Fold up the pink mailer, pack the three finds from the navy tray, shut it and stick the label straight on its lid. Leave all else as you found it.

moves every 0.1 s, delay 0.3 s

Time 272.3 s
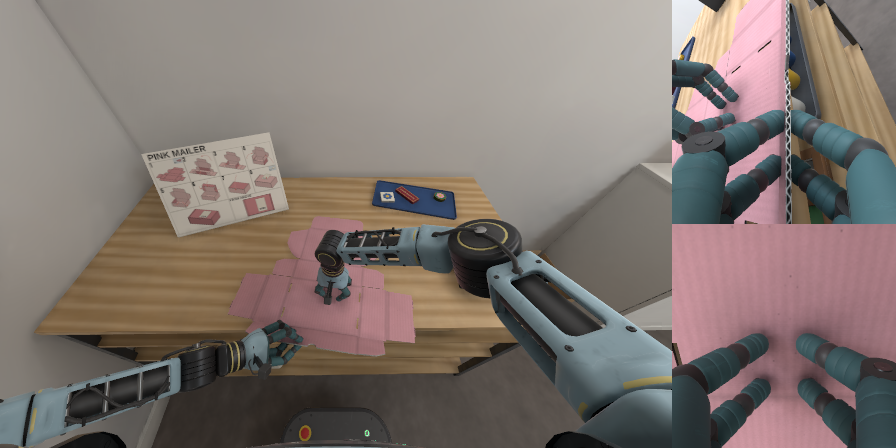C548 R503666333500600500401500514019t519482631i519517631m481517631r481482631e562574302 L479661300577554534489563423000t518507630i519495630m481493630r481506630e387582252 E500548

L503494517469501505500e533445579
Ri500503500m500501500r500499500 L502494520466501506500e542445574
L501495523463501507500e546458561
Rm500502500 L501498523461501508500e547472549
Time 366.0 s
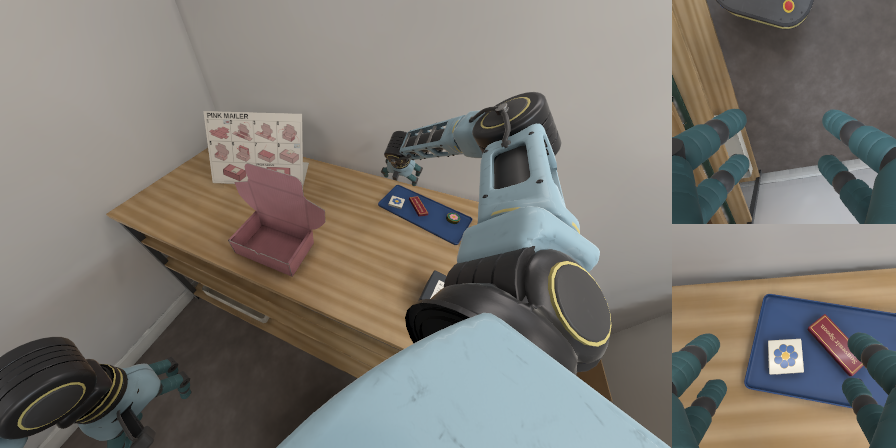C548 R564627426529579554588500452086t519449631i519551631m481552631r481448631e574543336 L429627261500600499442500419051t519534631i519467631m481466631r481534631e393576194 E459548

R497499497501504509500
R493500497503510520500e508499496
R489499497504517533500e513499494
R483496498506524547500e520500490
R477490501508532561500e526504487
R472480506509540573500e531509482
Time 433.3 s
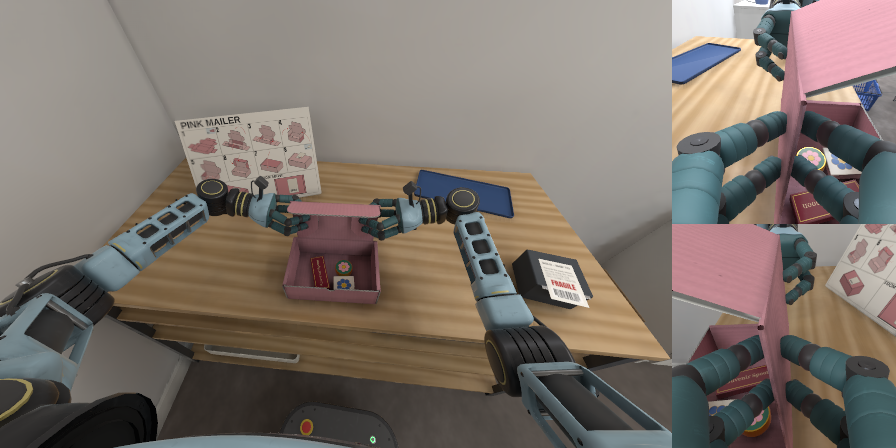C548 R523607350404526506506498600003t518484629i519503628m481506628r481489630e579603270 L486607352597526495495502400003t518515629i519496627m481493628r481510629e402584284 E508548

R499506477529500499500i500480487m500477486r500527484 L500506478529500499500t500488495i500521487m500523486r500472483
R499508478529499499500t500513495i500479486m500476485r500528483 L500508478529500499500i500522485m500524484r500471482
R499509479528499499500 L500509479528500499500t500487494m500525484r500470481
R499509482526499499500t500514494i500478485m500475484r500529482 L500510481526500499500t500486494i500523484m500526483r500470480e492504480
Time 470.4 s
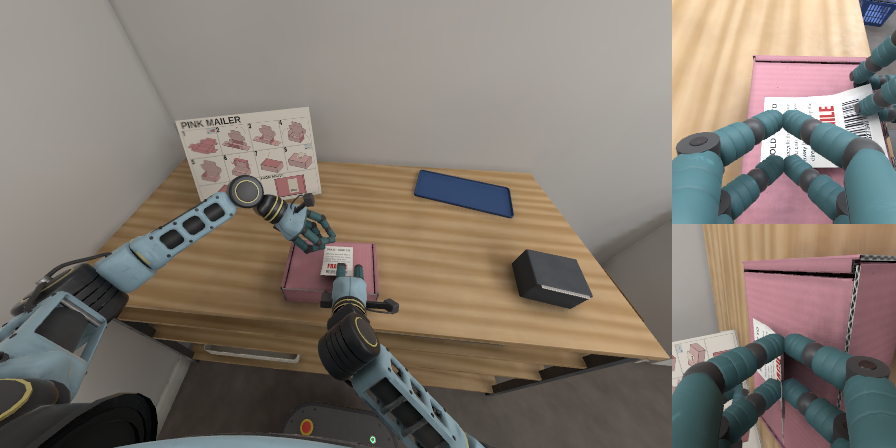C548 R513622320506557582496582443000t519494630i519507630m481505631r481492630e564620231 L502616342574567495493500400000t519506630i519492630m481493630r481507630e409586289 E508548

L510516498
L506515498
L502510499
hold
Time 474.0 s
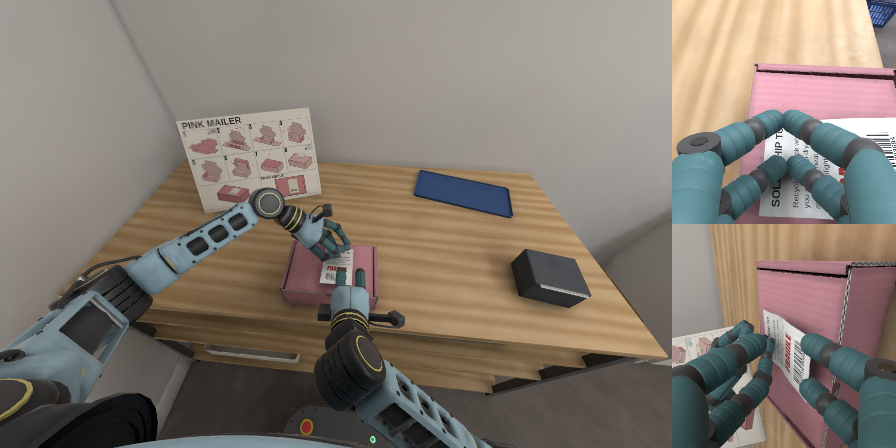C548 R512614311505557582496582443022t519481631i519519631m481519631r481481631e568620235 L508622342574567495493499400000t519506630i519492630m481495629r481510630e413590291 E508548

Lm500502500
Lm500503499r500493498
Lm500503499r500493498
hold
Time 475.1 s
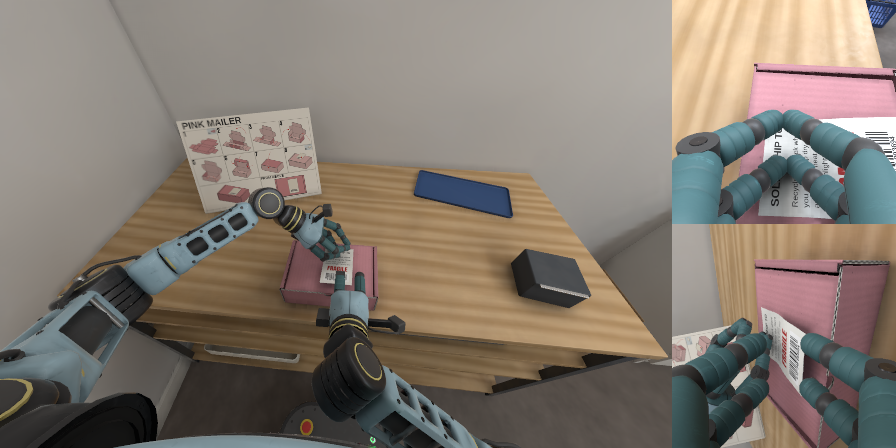C548 R512614310506557582496582443022t519481631i519519631m481519631r481481631e568620235 L508622342574567495493499400000t519506630i519492630m481495630r481509631e413590292 E508548

hold
R514498508502504499500 L500500501500500501500t500501500i500501500m500501500r500495499
R533496517504510499500 L500492499501500502500t500508501i500494501m500493501r500503500
R549493526506515498500e517498505 L500487497501501510500t500514501i500488501m500485501r500510500
R557491529507517498500e519497507 L501486494502502521500t500513501i500487501m500485501r500512500
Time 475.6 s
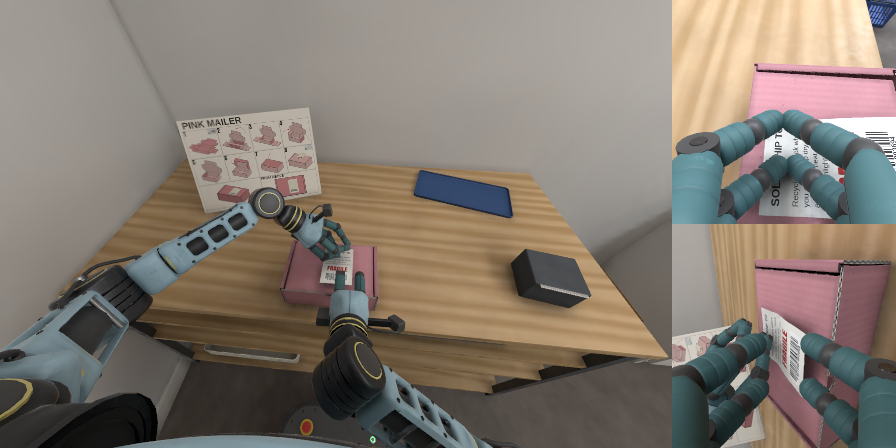C548 R512614311506557582496582443022t519481631i519519631m481519631r481481631e568620235 L508622342574567495493499400000t519506630i519492630m481496630r481509631e414590291 E508548

R560490528507518497500e519496509 L500489491503502531500i500491500r500509500
R562490528507519497500e517496509 L500493490503501536500t500503500i500496500
R562491529507519497500e515496510 L500496491504501537500i500499500m500498500
R562491531507519497500e514495511 L500498491503501537500
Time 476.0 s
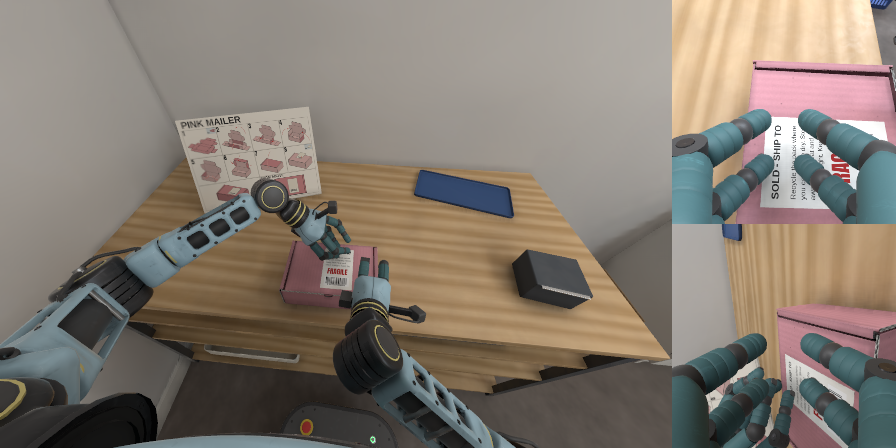C548 R529611319521551583489586450022t519481631i519519631m481519631r481481631e574619236 L508619339561579494492499400022t519519631i519481631m481482631r481518631e416585295 E508548

R561491531508519497500e513495512 L500499491503502537500
R560491530508519497500e511495513 L500501491503502536500t500499500i500501500m500501500r500499500
R548493523506515498500e508496511 L500507492502501527500
L500514494502501516500
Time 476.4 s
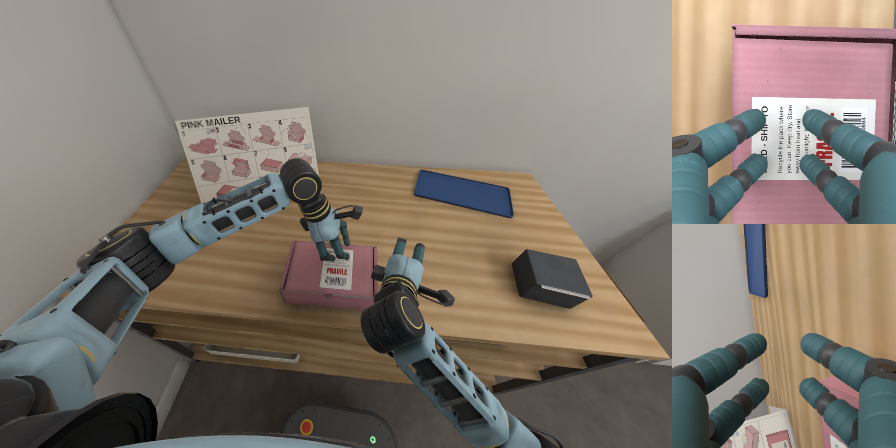C548 R552608330542543580481590462022t519481631i519519631m481519631r481481631e579618239 L507619337519598498491499400024t519520631i519480631m481480631r481520631e426578304 E508548

R512498505 L499518496501500507500
L499518496
R500499499 L499513498
L500508499
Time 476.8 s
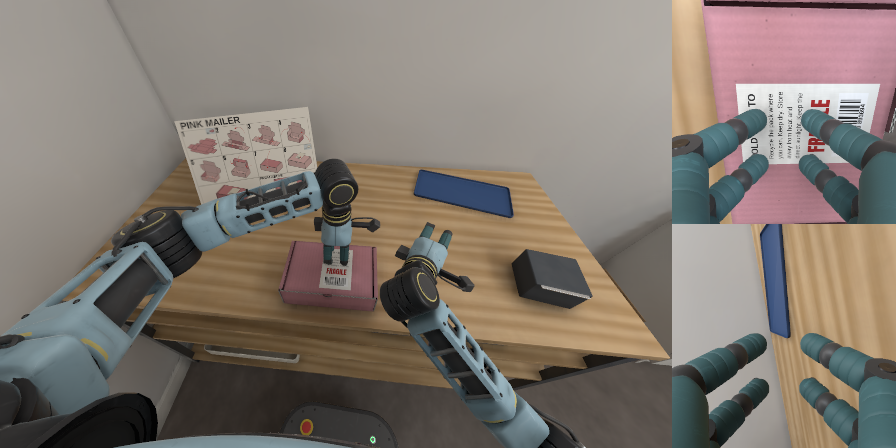C548 R561607335551539577479592467022t519481631i519519631m481519631r481481631e580617241 L506623335500600500490500400022t519519631i519481631m481481631r481519631e435575307 E508548

L500501499
L500495498
L502490486
L506487468e497498500
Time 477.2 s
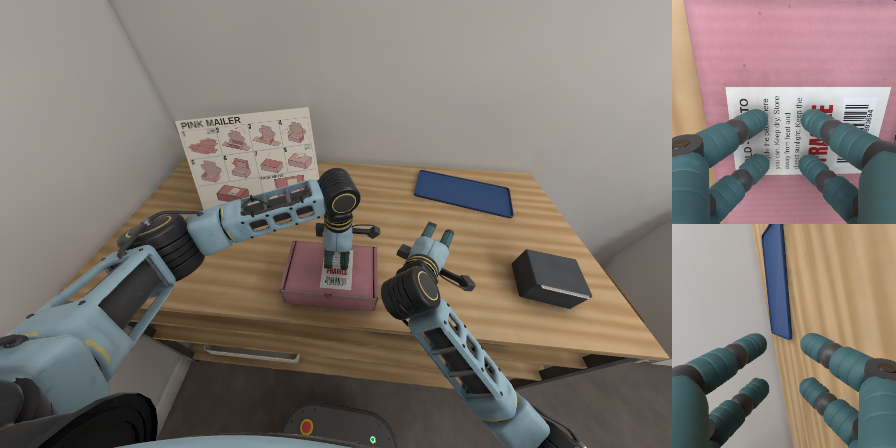C548 R562607335551539577479592467022t519481631i519519631m481519631r481481631e581617242 L506625335499600500490500400022t519519631i519481631m481481631r481519631e435577307 E508548

L506495464
L505507473
L502513487
L501512496
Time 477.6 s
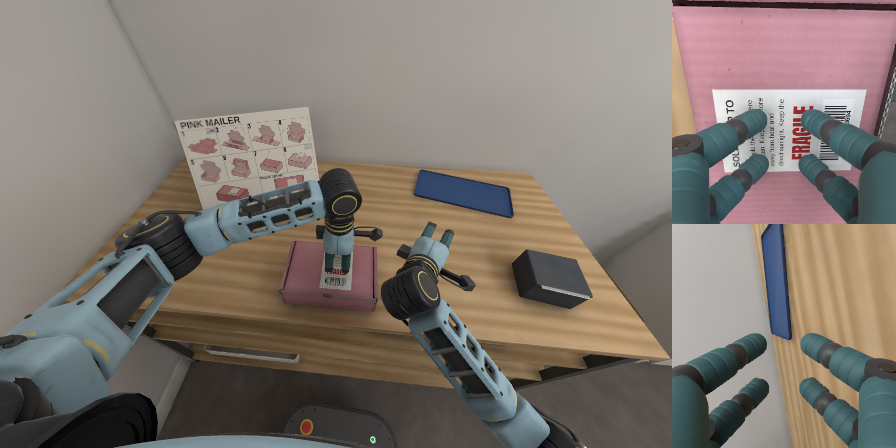C548 R562607335551539577479592467022t519481631i519519631m481519631r481481631e581617241 L507622328500600500490500400022t519519631i519481631m481481631r481519631e434576307 E508548

hold
hold
L500499499
L499493499
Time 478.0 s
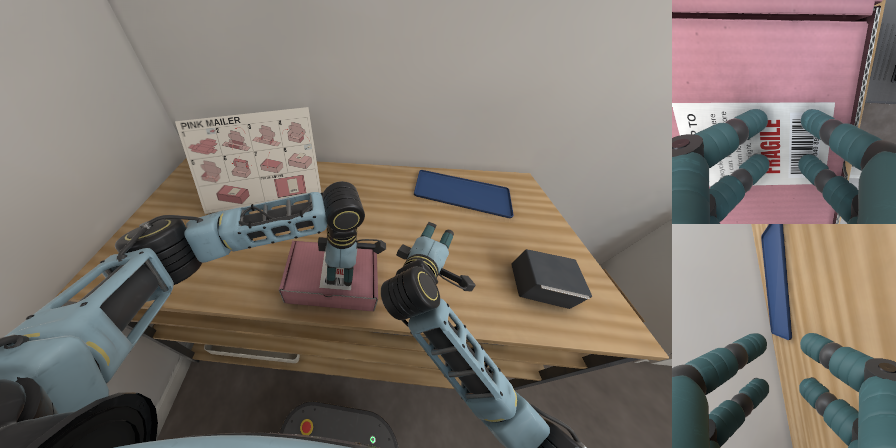C548 R562607335551539577479592467022t519481631i519519631m481519631r481481631e581617241 L508626326500600500490500400022t519519631i519481631m481481631r481519631e434578306 E508548

L492491500
L482491501
L480498501
L485506500
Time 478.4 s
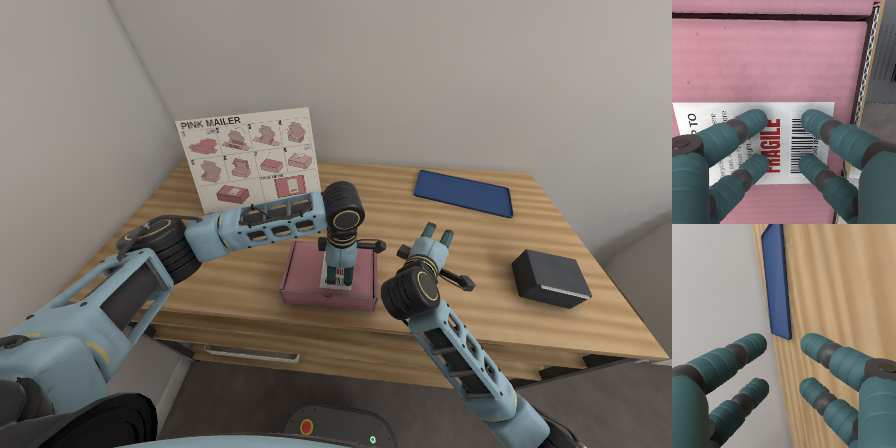C548 R562607335551539577479592467022t519481631i519519631m481519631r481481631e581617241 L507624325500600500490500400022t519519631i519481631m481481631r481519631e434577306 E508548

L493510500
L498509499
hold
hold
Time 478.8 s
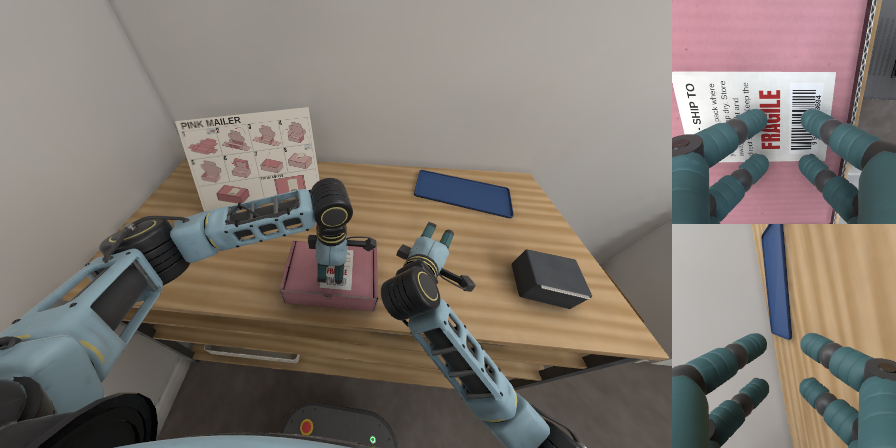C548 R562607335551539577479592467022t519481631i519519631m481519631r481481631e581617241 L503625326500600500490500400022t519519631i519481631m481481631r481519631e430578305 E508548

L500503499
hold
L500503499
hold
hold
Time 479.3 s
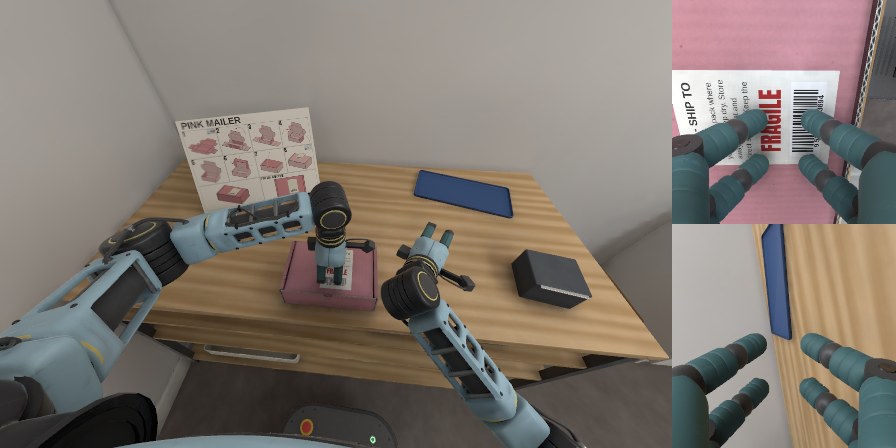C548 R562607335551539577479592467022t519481631i519519631m481519631r481481631e581617242 L502626326500600500490500400022t519519631i519481631m481481631r481519631e429578305 E508548

hold
hold
R499499498 Lm500499501
hold
Li500499501
hold
Lm500498501
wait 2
Rt500492500i500508500m500508500r500492500 L498486498t500508500i500490501m500490500r500508500
Rt500481500i500519500m500519500r500481500 L494470498t500519500i500476500m500475500r500519500
L479460496m500478500
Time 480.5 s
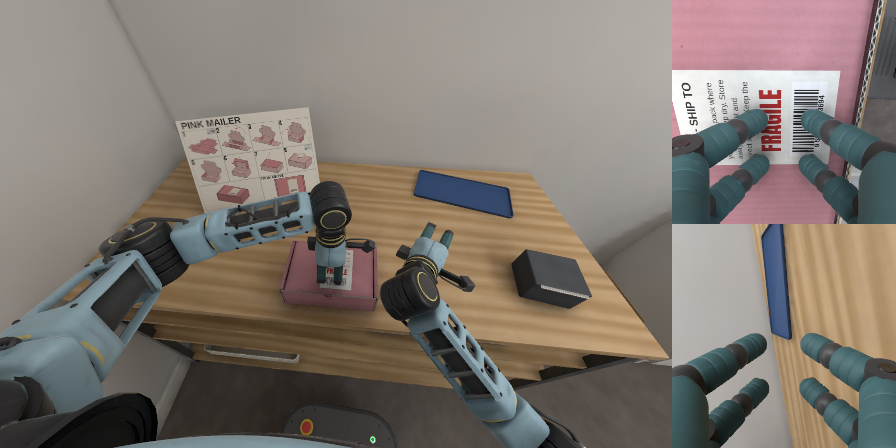C548 R561607335551539577479592467022t519481631i519519631m481519631r481481631e581617241 L502626326500600500490500400022t519519631i519481631m481481631r481519631e429578305 E508548

L463461493i500487499m500487499
L448468491i500497499m500497499
L440473490m500501500e447483480
L437475490
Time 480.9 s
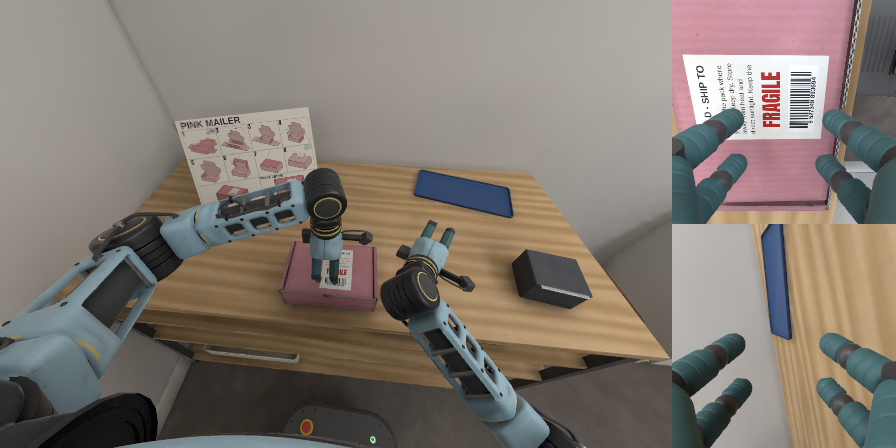C548 R561607334551539577479592467056t519463631i519536631m481536631r481464631e580617241 L497616325500600500490500400060t519537631i519461631m481461631r481535631e424575305 E508548

L437476490m500501500
L437476489
L440478489
L456484492
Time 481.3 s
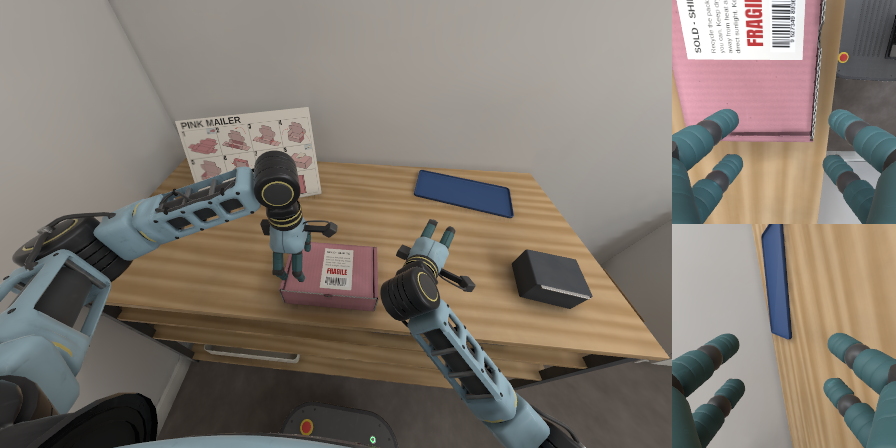C548 R561607335551539577479592467059t519462631i519538631m481538631r481462631e581617241 L478607322501600500490500400060t519538631i519461631m481461631r481538631e407569297 E508548

L476491495
hold
hold
L500499499
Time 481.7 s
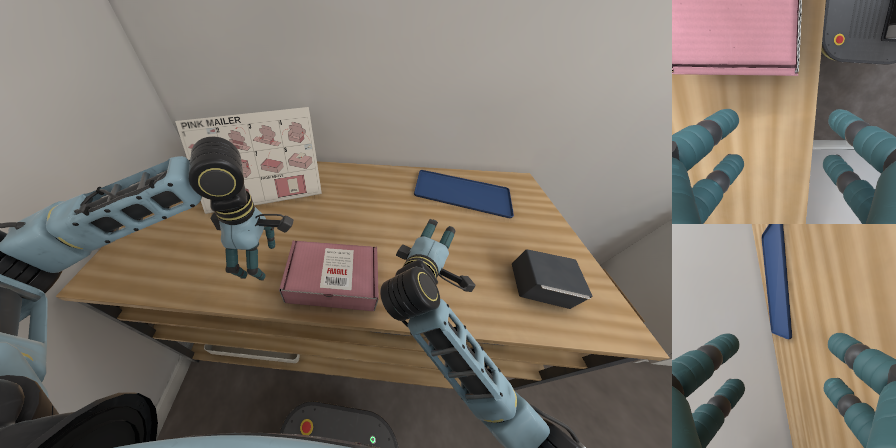C548 R562607335551539577479592467059t519462631i519538631m481538631r481462631e581617242 L463602320500600500490500400060t519538631i519462631m481462631r481538631e396564288 E508548

hold
hold
hold
R501499498
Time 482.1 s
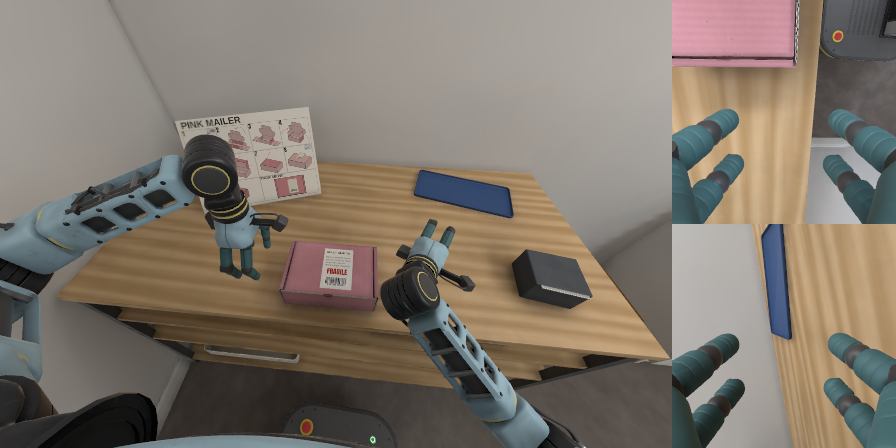C548 R561607335551539577479592467059t519462631i519538631m481538631r481462631e581617241 L462601320500600499490499400060t519538631i519462631m481462631r481538631e395564287 E508548

hold
hold
hold
hold
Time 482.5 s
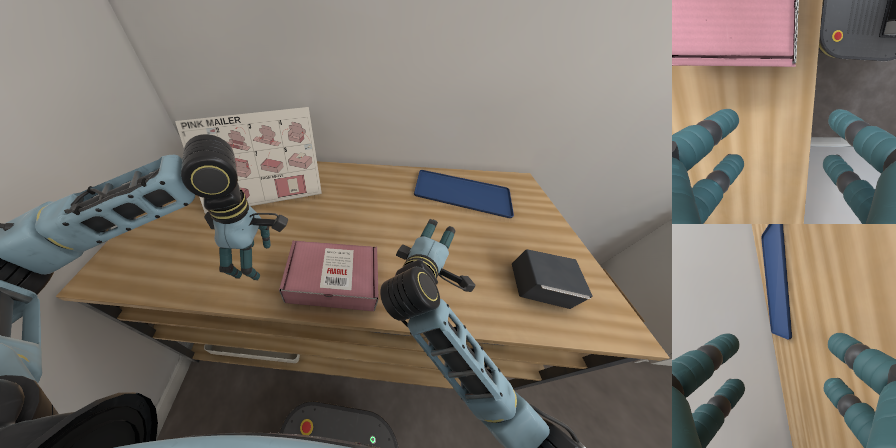C548 R562607334551539577479592467059t519462631i519538631m481538631r481462631e581617241 L462601320500600499490499400060t519538631i519462631m481462631r481538631e395564287 E508548

hold
hold
hold
hold
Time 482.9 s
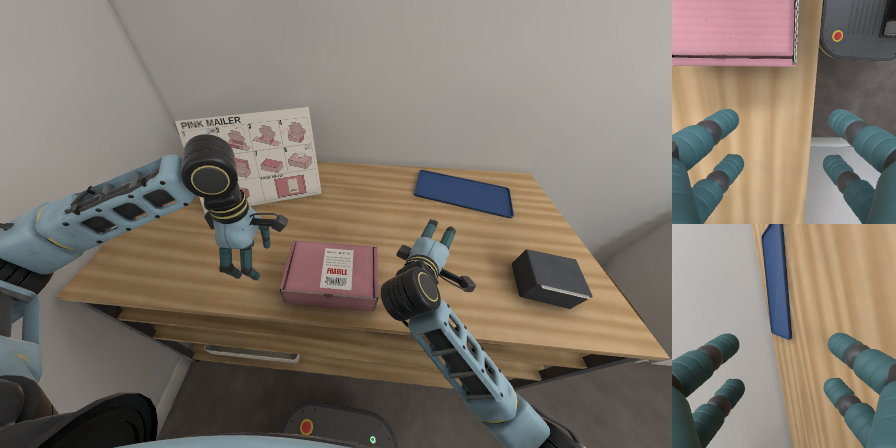C548 R562607334551539577479592467059t519462631i519538631m481538631r481462631e581617241 L462601320500600499490499400060t519538631i519462631m481462631r481538631e395564287 E508548

done
